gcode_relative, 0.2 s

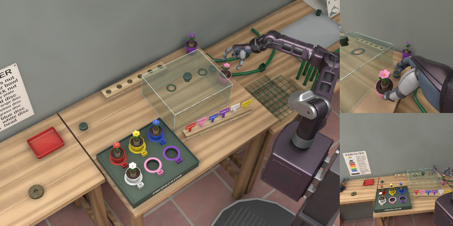R 494 -366 106, 9 57 -82, 99 -16 0, 63, tips 13 2 105, 20 77 105, 6 77 106, -9 34 56, -18 33 50. Base. Camera -35 899 1511, 33 -50 -80, -81 -59 3

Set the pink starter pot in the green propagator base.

G91 G1 X0.3 Y2.0 Z-9.4 A0.0 B0.0 C0.0 S62.3
